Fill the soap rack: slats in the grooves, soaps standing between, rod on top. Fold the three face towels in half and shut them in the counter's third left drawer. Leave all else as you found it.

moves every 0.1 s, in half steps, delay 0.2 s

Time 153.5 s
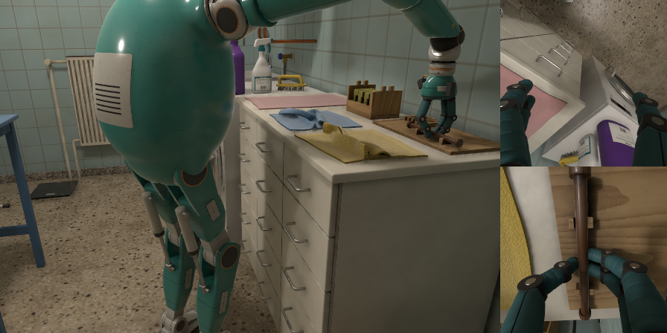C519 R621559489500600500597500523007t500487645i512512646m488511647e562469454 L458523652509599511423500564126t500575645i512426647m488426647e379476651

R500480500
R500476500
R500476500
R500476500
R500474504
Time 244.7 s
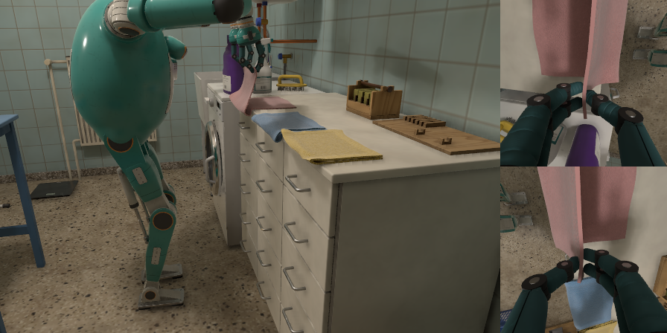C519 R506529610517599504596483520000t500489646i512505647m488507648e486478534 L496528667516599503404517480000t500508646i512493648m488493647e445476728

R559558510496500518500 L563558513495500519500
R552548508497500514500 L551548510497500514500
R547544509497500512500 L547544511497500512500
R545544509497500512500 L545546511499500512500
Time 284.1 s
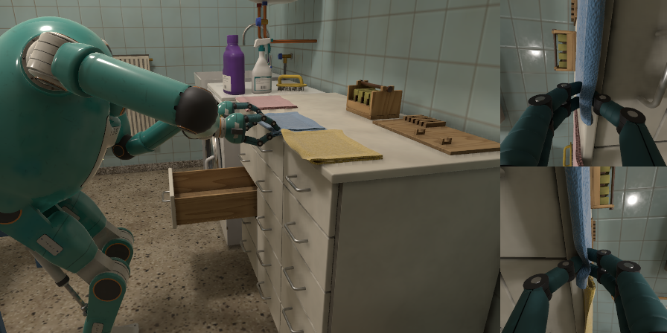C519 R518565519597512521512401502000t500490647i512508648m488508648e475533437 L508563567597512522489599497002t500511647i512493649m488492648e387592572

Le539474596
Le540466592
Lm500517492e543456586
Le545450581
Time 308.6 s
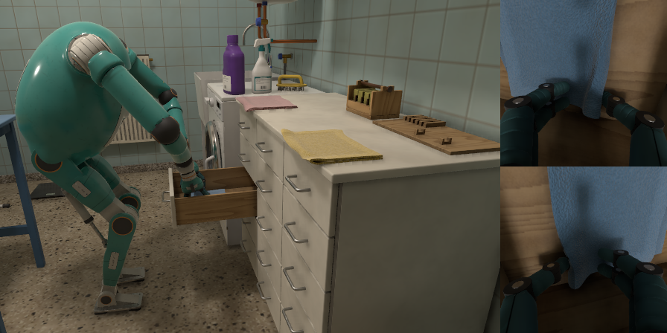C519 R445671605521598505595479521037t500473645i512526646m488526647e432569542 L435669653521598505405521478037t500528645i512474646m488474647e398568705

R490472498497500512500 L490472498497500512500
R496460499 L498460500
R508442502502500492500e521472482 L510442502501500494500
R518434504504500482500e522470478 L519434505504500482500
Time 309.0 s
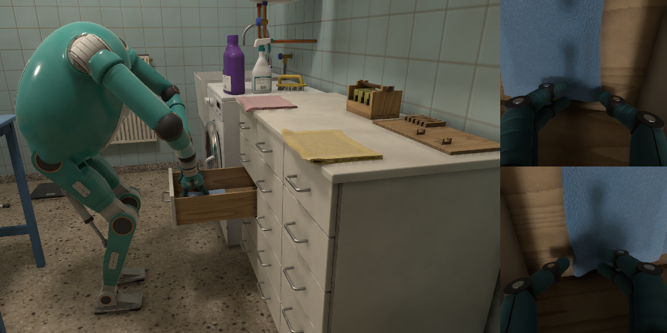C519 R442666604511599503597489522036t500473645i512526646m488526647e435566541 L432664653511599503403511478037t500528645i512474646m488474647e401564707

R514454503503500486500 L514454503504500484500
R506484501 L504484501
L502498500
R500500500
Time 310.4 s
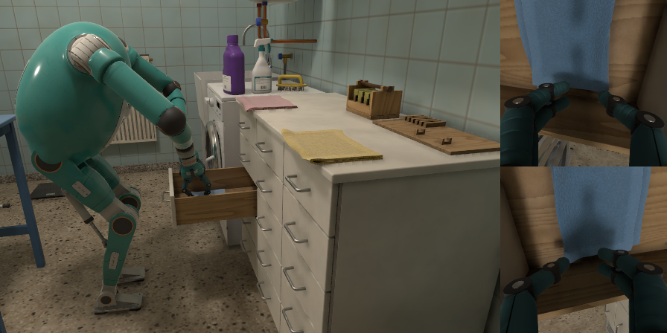C519 R445655605519598504596480521036t500473645i512526646m488526647e439561537 L435654653520598505404520478037t500528645i512474646m488474647e402560712

R534398506507500469500 L535398506507500469500e510462525
R532400505507500469500 L534402506507500469500t500505500i500495500e509468521
R534400506507500469500i500503500 L535400506507500469500e512468517
R534402504507500471500 L534402506507500471500e514470511
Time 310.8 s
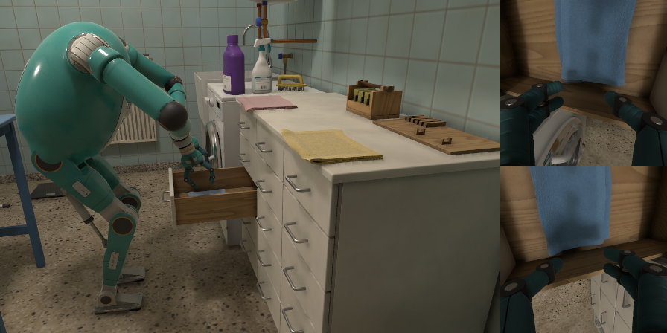C519 R451638606536593509591463520055t500463645i512535646m488535647e441556534 L441637654536593508409537479056t500537645i512464646m488464647e404554716

R534406504507500469500 L534408506509500469500e513472507
R534412504508500467500 L536412504510500467500e514476501
R532416504508500467500 L534416502508500467500e513478499
R532416504508500467500 L534416502508500467500e515480499
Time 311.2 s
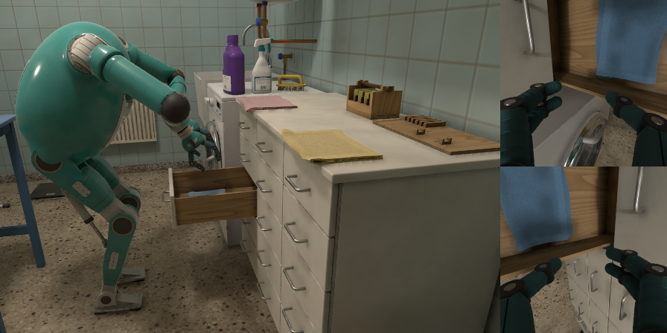C519 R460615607559580514578439518058t500462645i512537646m488536647e444548529 L450614655559580513422560483058t500538645i512463646m488463646e407546719

R536414504508500467500 L534416502508500467500e515478497
R534418504508502467500 L534418504508500467500e515478497
R534416504508502467500 L536416504508500467500e515476495
R534420504506500466500 L536420504508500467500e515478495
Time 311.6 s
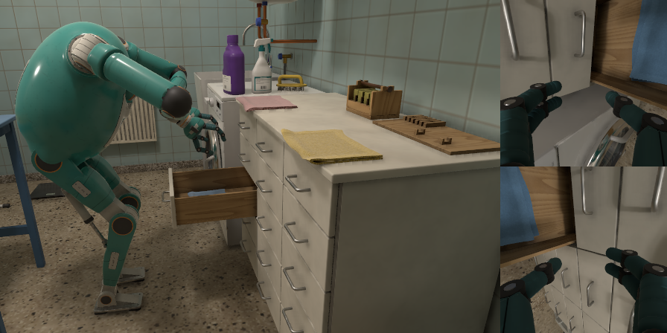C519 R468596607576562518561422513058t500462645i512537646m488536647e446543528 L458595656576562517439578486058t500538645i512463646m488463646e410541719

R536426504506500465500 L536428504508500465500e514480493
R536438504508500465500 L536440504508498465500
R536446504508500465500 L538446505508498465500
R538448503508500465500 L538446503510500465500
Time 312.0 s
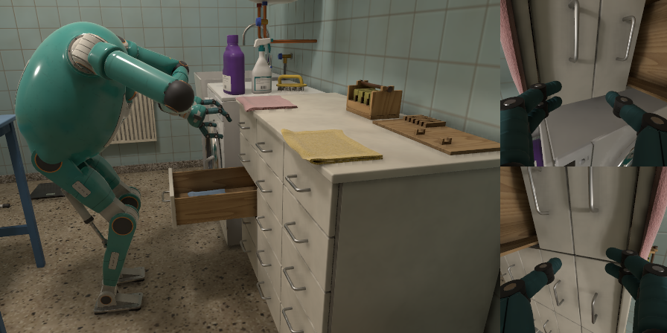C519 R475580608589540520539408509058t500462645i512537646m488537647e448540528 L465579657589540520461592491058t500538645i512463646m488463646e413537717

R538446505508500465500e506488501 L538446505510500465500e513484491
R534450504508500467500e505486503 L534450504508500467500e512484493
R520468503505500479500 L522468503505500479500
hold
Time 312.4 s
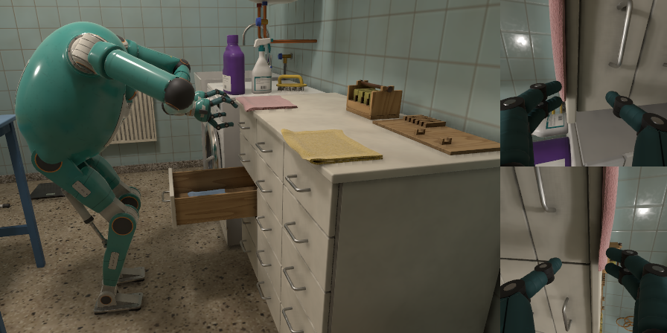C519 R484568609596515522515401503058t500462645i512537646m488537647e449538528 L474567658596515522485599497058t500538645i512463646m488463646e416535716

hold
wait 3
R502502500
hold
hold
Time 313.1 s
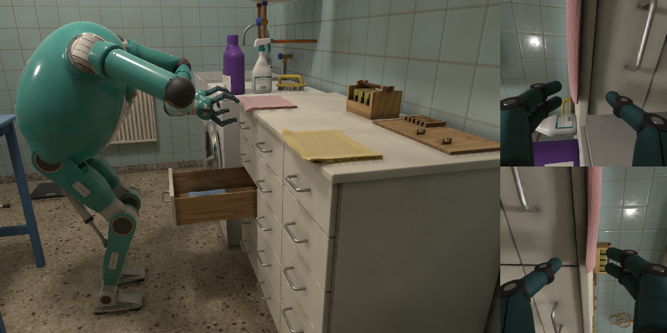C519 R485567609597512522512401503058t500462645i512537646m488536647e449538529 L475566658597512522488599498058t500538645i512463646m488463646e416534715

hold
R518498504t500505500i500495500m500495500 L518498504t500495500i500505500m500505500
R535494508 L535496506
R543492510t500505500m500495500 L543492508t500495500i500505500m500505500
R539494509t500505500i500495500m500495500 L541492510t500495500i500505500m500505500e505482503
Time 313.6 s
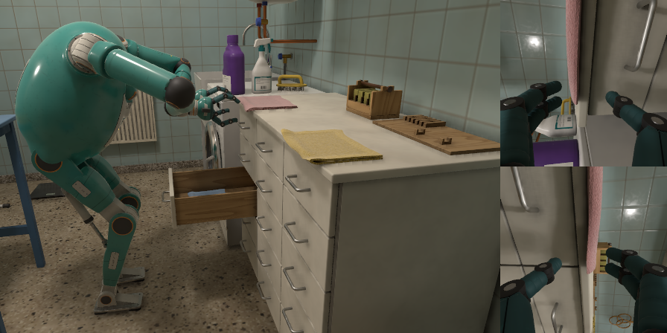C519 R487567610597512522512401503054t500464645i512535646m488535647e449537529 L477566658597512522488599498054t500536645i512465647m488465647e416534716

R529496507t500505500i500495500m500496500 L529494507t500495500i500504500m500505500
R519496505t500502500i500499500m500499500e505488503 L520496503t500496499m500503499
R516494504t500507499i500495499m500494499 L516496502t500498500i500502500m500502500
R514494503t500503500i500498500m500498500 L514494503t500495499i500504499m500504499
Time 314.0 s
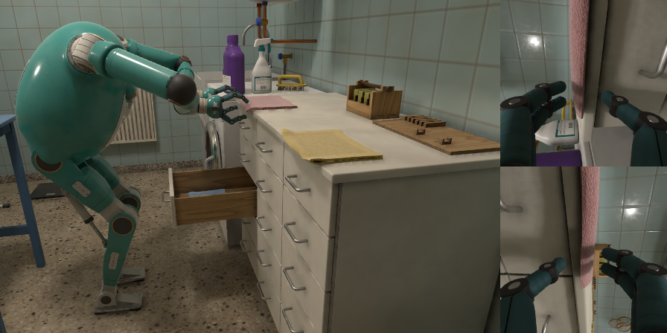C519 R494566611597512522512401503044t500469645i512531646m488530647e450535529 L484564660597512522488599498044t500531645i512470647m488470647e417531716

R508498502t500508498i500494499m500494499 Lt500501500i500501500m500499500
Rt500498501i500500501m500501501 Lt500500501m500500501
R500500500 Lt500502501m500499501
hold
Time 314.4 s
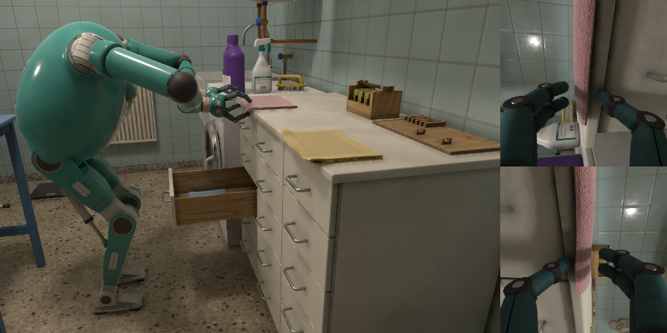C519 R497565612597512522512401503034t500475644i512526646m488526646e451534530 L487563660597512522488599498038t500528645i512473646m488473646e417530716

Rt500498500i500501500m500501500
hold
Rt500505500i500495500m500495500 Lt500495500i500504500m500505500
Rt500505500m500494500 Li500505500
Rt500505500i500495500 Lt500495500m500506500
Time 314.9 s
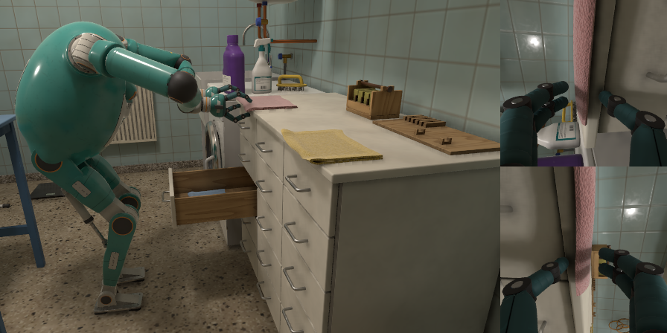C519 R497565612597512522512401503039t500471645i512528647m488528647e451534529 L487563660597512522488599498040t500529646i512472646m488472647e417530716

Rt500505500i500495500m500494500 Lt500495500i500505500m500506500
Rt500505500i500495500m500494500 Lt500499500i500505500m500506500
Rt500505500i500495500m500494500 Li500505500m500506500
Rt500505500i500495500m500494500 Lt500500499i500505500m500506500
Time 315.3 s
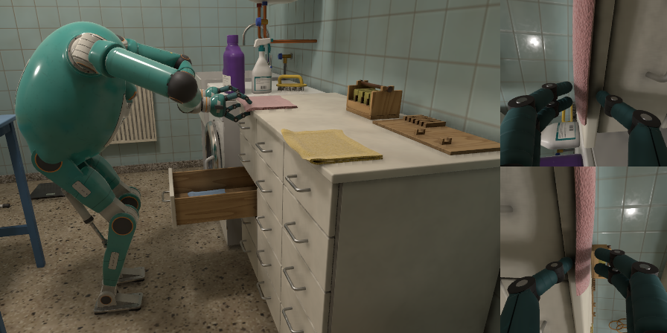C519 R497565612597512522512401503027t500478646i512522647m488521647e451534529 L486564660597512522488599498030t500525646i512478646m488479647e417530716

Rt500505500i500495500m500494500 Li500505500m500506500
Rt500505500i500495500m500494500 L502500500i500505500m500506500
Rt500505500i500495500m500494500 Li500505500m500506500
Rt500505500i500495500m500494500 Li500505500m500506500
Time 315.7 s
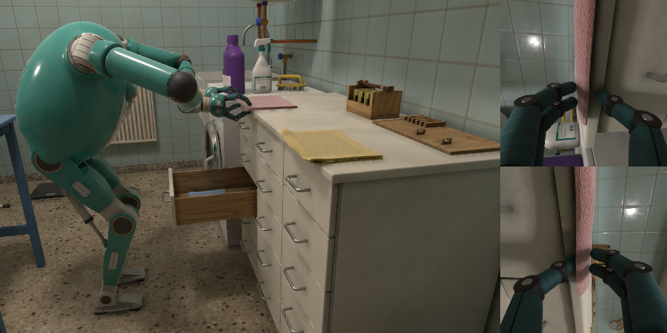C519 R497565612597512522512401503013t500484646i512515647m488513647e451534529 L487563660597512522488599498024t500526645i512484647m488486647e417530716

Rt500505500i500494500m500494500 Lt500499500i500505500m500506500
Rt500506500i500494500m500493499 Lt500499500i500505500m500506500
Rt500506500i500494500m500492499 Lt500499500i500505500m500506499
Rt500507499i500493499m500491498 Lt500499500i500505500m500507499
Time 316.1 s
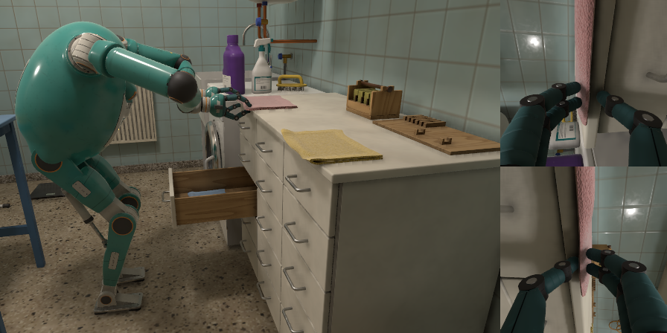C519 R496565612597512522512401503006t500487646i512510647m488510648e451534529 L487563660597512522488599498018t500526646i512489647m488492647e417530716

Rt500503499i500492499m500496498 Lt500499500i500505500m500507499
Rt500503498i500491498 Li500505500
Rt500506498i500495498m500493497 Lt500499500i500506500
Rt500512496i500492496m500489496 Li500502499m500504498
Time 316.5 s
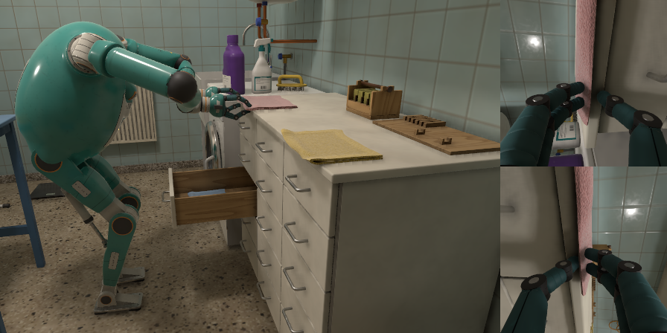C519 R496565612597512522512401503005t500487647i512509649m488509649e451534529 L487563660597512522488599498015t500527646i512494647m488495648e417530716

Rt500518493i500488494m500484494 Lt500493498i500505497m500507497
Rt500522490i500484492m500482492 Lt500487496i500509495m500511495
Rt500521490 Lt500482494i500513494m500516493
Lt500481494i500513494m500516492
hold
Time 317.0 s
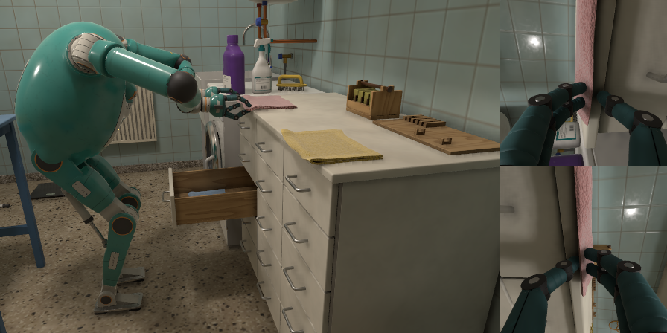C519 R496565612597512522512401503003t500488647i512508648m488508648e451534529 L487563660597512522488599498013t500526646i512496647m488496648e417530716

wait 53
L498502500
R502502500 L496502499
R500502500 L494502499
R498502500 L492502498
hold
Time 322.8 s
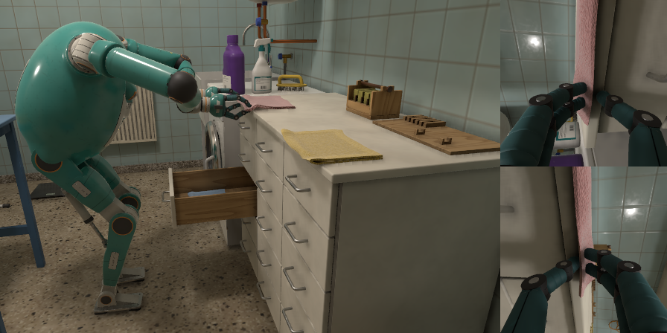C519 R496565612597512522512401503003t500488647i512508648m488508648e451534529 L487563660597512522489599498012t500526646i512497647m488497648e417531716

hold
hold
hold
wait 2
R500500500 Lt500488495i500512494
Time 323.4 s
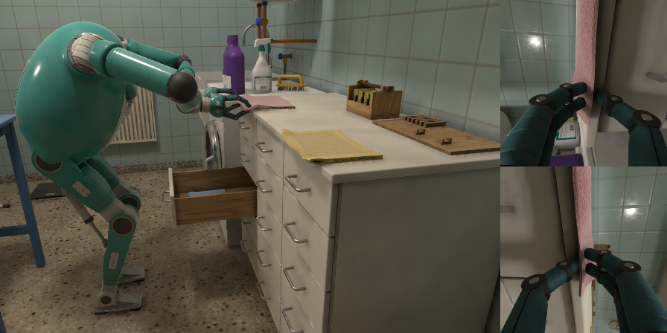C519 R496565612597512522511401503003t500488647i512508648m488508648e451534529 L486563660597511522489599498010t500524646i512497646m488497647e417531716

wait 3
L498504500
R500500500 L496504499
R498500500 L494504499
hold
hold
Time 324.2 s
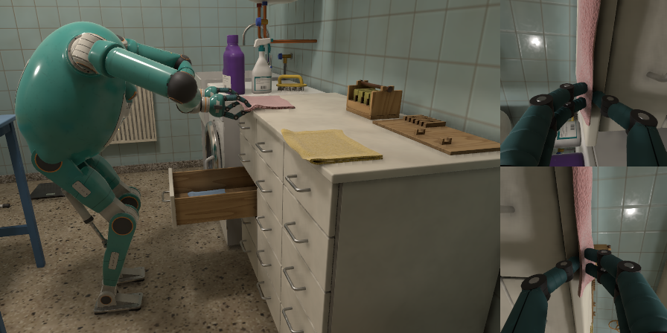C519 R496565612597512522511401503003t500488647i512508648m488508648e450534529 L486563660597511522489599498004t500519644i512498646m488498647e417531716

L496506499
hold
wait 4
R494486499498500508500 L496490499498500510500
R490468498496500516500 L494474499496500518500e503464513
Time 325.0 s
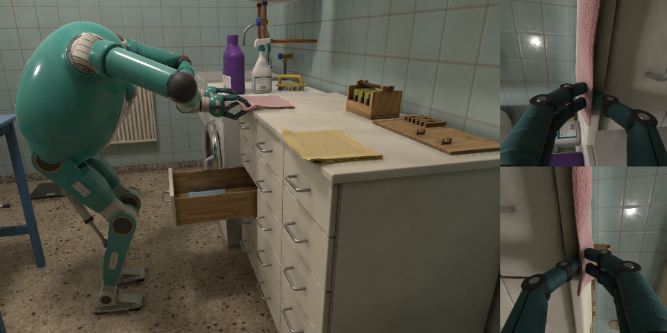C519 R496565612597512522511401503003t500488647i512508648m488508648e450534529 L485563660597511522489599498004t500519644i512497646m488498647e417531716

R492456498495500521500 L494462499495500521500m500514493
R496456499494500523500e510448492 L496456501494500523500
R498456500494500523500e510446494 L498456501494500525500
R498454500494500523500e507448496 L498454500494500525500
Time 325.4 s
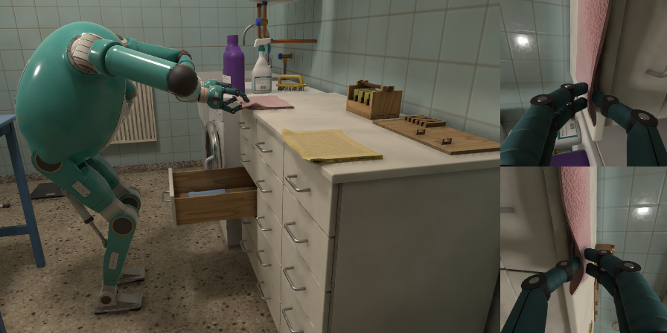C519 R494557611594526521525403506002t500488647i512507647m488508648e452526527 L484556660594526522475597494003t500519644i512499646m488499647e417523719

R495448497494500527500e504444493 L494450499494500527500
R488446497494500527500e503442497 L490446498494500527500
R490464498496500518500m500483492 L492464498496500518500
R496490499498500508500
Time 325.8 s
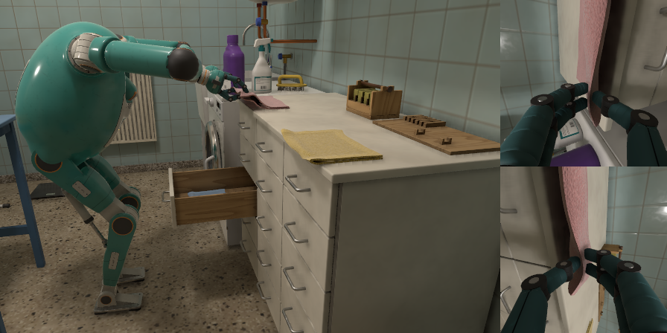C519 R493548611589542520541409509002t500488647i512507647m488508648e453517526 L483547660588542520459591491003t500519644i512499646m488500646e417515720

hold
R502500500
hold
hold
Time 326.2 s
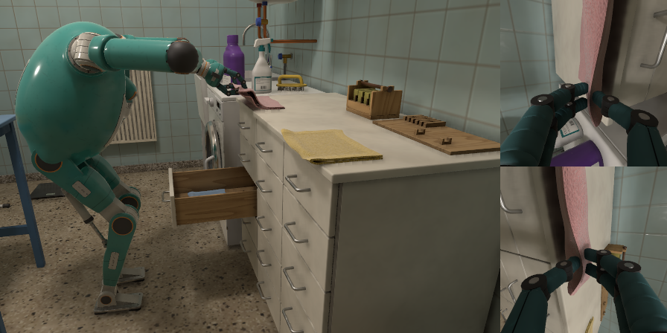C519 R492546611586547520546412511002t500488647i512507647m488507648e453512526 L482544659586547520454588490003t500519644i512499646m488500646e417511721

hold
L500500500
R494484499498502508500 L492482498498500508500
R482452496495502519500 L482450496495500519500
R473426494494500527500 L474428496493500529500
R471420493493500531500e496430501 L470422495493500531500e496434499
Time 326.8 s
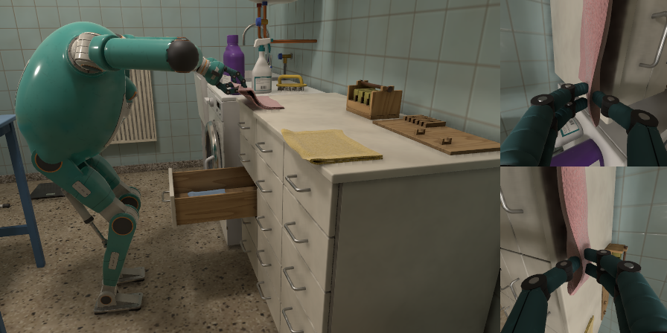C519 R490541611583553518551415512002t500488647i512507647m488507648e453509526 L480540659583553519449585489003t500519644i512499646m488500646e417507721

R466430494493500529500e497438505 L466430494493500529500
R458448496494500525500e498456508 L458448494494500523500
R452462495495500521500e498466508 L452460493495500521500
R452466495495500519500e497466512 L452464495495500519500t500487495
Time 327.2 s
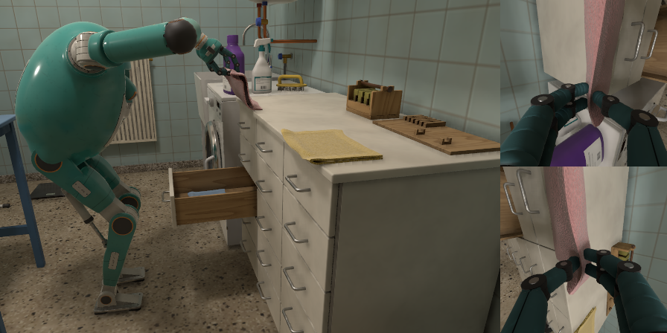C519 R484528609572568516566426515002t500488647i512507647m488507648e453498527 L474527658572568516434573485003t500520644i512499645m488500646e416497721

R452474495496500518500 L454472495496500518500e490458500
R453484497496500516500 L454484495496498516500
R454496495497500514500e503492507 L454496495497498514500e487468503
R456500496497500514500e499484506 L456500496497500514500e485468505
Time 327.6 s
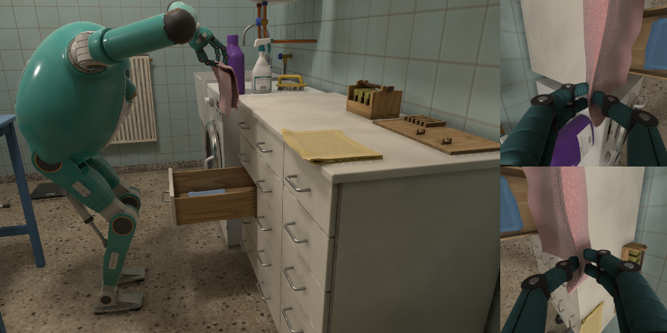C519 R473522608562577514575436517002t500487647i512506647m488507647e452491528 L463520657562577514425564483003t500520644i512500645m488500646e414490721

R466518498497500512500e496480501 L466516498497500512500e486478505
R485546503498502508500e500498500 L485544503498500508500e496508507
R501570506499502506500e508526502 L498570508499500506500e501532513
R506574510499500506500e511538507 L504576507499500506500
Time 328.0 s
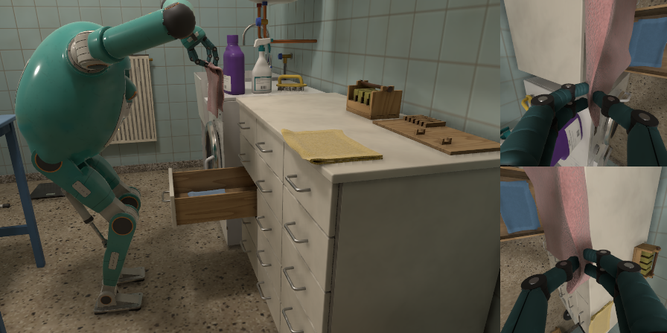C519 R465526608555583512581444518002t500487647i512506647m488506647e452488530 L455525656555583513419556482003t500520644i512500645m488500646e411485722

R504574507499500506500e509538504 L504574507499500506500
R503574507 L503572507499500504500
R507572506500500502500 L506570508500500502500
R515574506 L513574507
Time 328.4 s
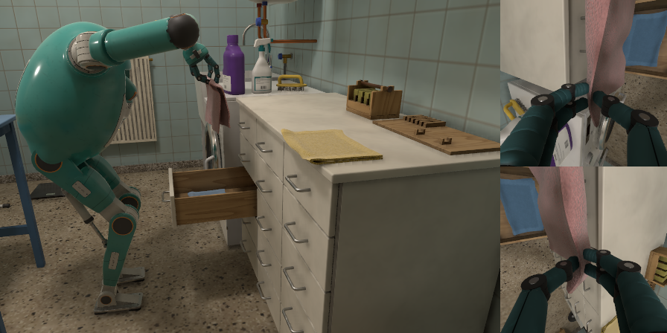C519 R466540609552585511583447519002t500487647i512506647m488506647e454495531 L456538658552585512417553481003t500520644i512500645m488500646e412491724

R521568507 L521570505
R523568506 L523570506
R524568504 L521570505
R521570505 L521568505
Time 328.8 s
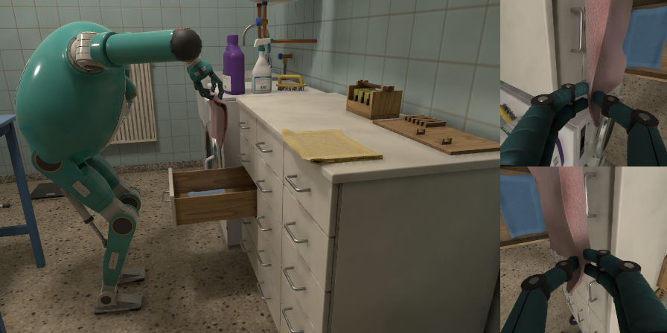C519 R469555611551585511583448519002t500487647i512506647m488506647e455504532 L459554659551585512417552481003t500520644i512500645m488500646e413500725

R523570506 L523568506
R527570506 L525570508
R529568507 L527570506
R527570506 L527570506
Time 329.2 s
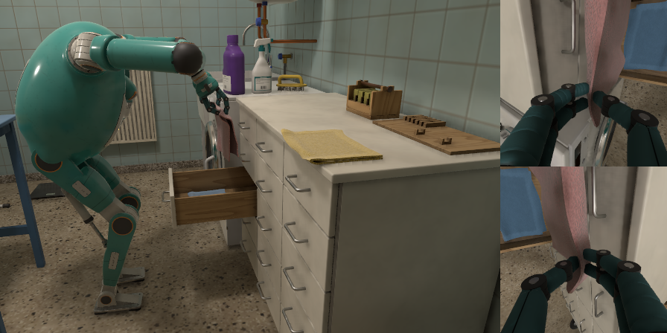C519 R474570612551585511583448519002t500487647i512506647m488506647e455513532 L464569660551585512417552481003t500520644i512500645m488500646e414510725

R527568506 L529568507
R527570506500498500500 L527570508
R523552506 L521554507
R512526503 L510526502
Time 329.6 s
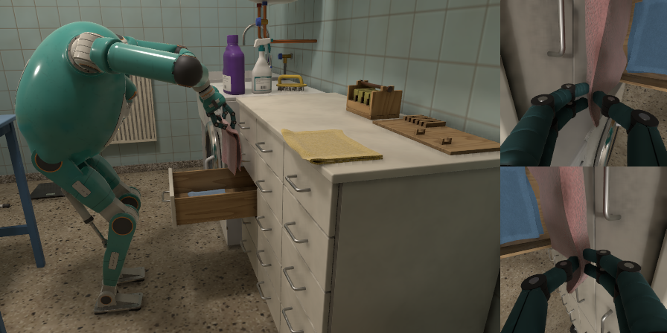C519 R480585613551585511583448519002t500487647i512506647m488506647e455522533 L470584662551585512417552481003t500520644i512500645m488500646e414519723

hold
hold
hold
hold
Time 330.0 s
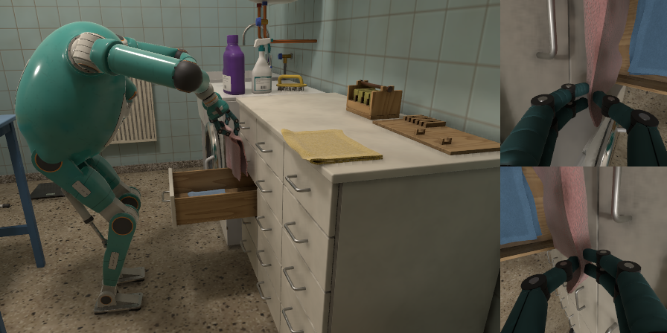C519 R482591614551585511583448519002t500487647i512506647m488506647e454526534 L472589662551585512417553481003t500520644i512500645m488500646e414524722

hold
R500498500
L502498500
R500498500
